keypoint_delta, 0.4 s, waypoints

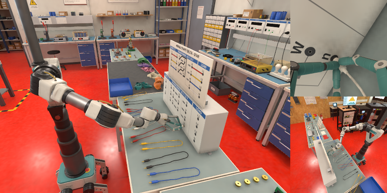R 250 766 955, 83 52 19, -51 85 -11, 3, tips 0 -5 194, 10 0 197, -9 0 197. Base. Camera 1619, -1 48 88, 100 1 0

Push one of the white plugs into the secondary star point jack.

R465540492524415506533438508t500489505i502507502m498506502 B500500500
